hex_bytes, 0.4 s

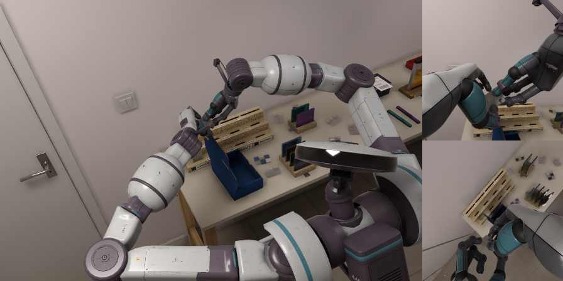R -111 961 1180, -75 63 -19, 44 69 58, 3, tips 22 45 153, 30 68 154, 6 68 154. L -136 984 1175, 39 71 58, 53 34 -77, 25, tips 24 -26 134, 25 -88 135, 9 -55 82. Base. Camera 1361, -7 67 74, 99 11 0

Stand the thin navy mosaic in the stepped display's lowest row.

800800800800800800FFF8028297E88067CE7E88067F27F4800800800800800800D3080E808808800800800800800812800800800
